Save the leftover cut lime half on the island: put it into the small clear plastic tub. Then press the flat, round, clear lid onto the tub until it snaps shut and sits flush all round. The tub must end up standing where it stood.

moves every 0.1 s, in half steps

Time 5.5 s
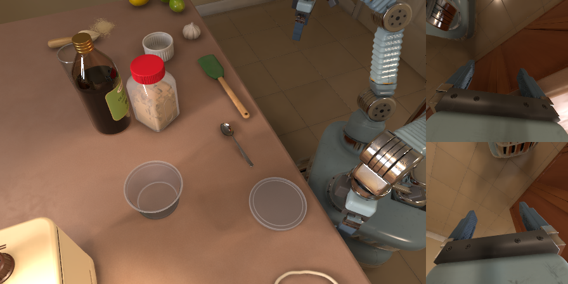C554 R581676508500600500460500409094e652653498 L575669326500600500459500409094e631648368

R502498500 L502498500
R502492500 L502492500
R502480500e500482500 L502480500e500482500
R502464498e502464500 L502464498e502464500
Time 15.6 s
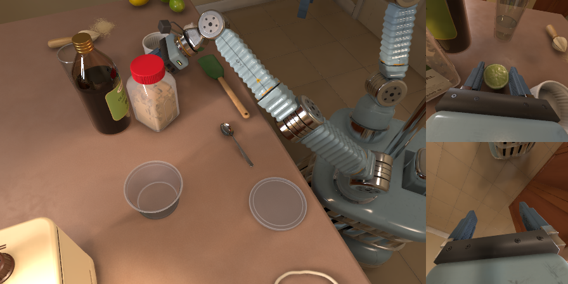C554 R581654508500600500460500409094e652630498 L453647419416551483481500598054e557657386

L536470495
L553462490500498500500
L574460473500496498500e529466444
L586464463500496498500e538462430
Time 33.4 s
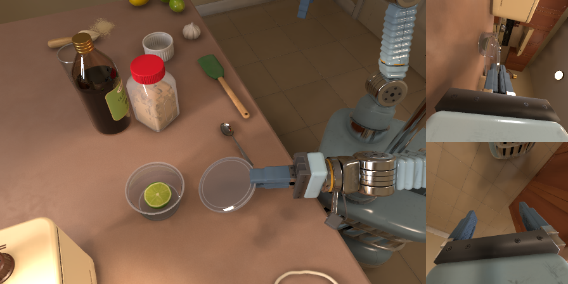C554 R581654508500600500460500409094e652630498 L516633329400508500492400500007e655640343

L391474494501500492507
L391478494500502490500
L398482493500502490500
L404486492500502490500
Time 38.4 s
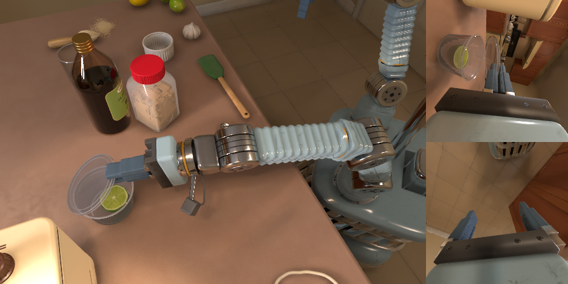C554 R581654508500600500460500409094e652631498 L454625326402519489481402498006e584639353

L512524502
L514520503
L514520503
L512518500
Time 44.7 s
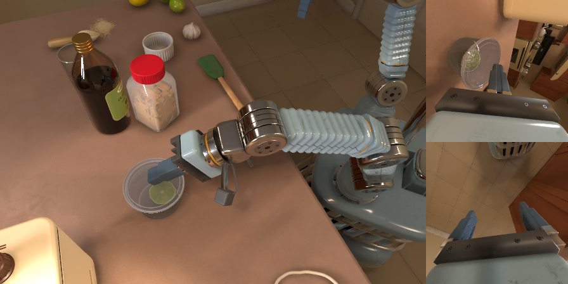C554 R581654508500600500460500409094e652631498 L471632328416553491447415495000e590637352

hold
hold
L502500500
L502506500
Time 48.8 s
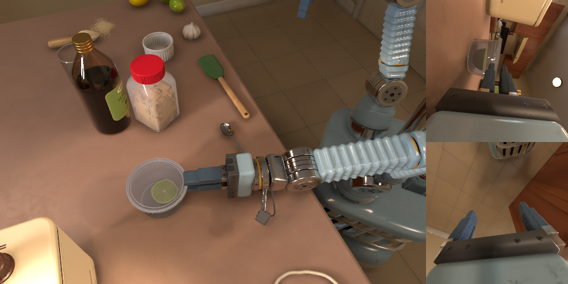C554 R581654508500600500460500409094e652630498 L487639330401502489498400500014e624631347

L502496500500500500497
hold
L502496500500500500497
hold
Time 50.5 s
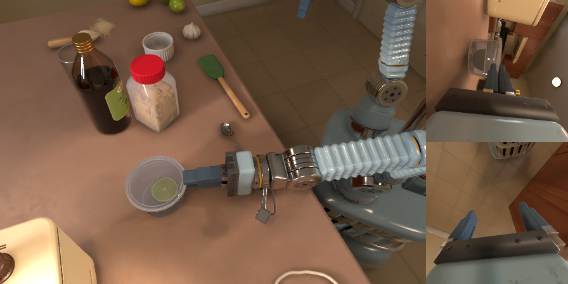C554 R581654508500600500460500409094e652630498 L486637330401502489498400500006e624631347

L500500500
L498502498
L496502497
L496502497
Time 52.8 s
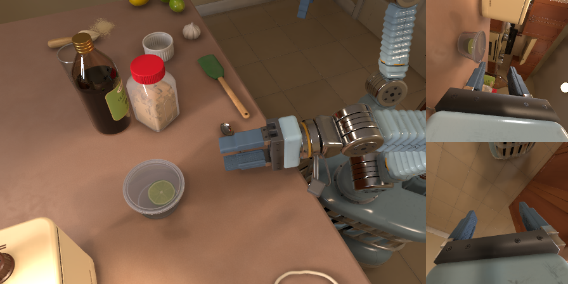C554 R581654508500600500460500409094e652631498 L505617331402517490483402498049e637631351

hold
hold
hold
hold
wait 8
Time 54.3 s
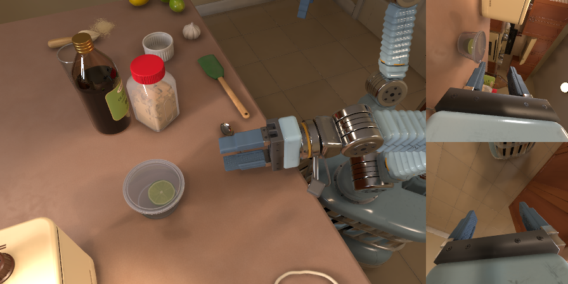C554 R581654508500600500460500409094e652630498 L505617331402517490483401498049e637631351

done
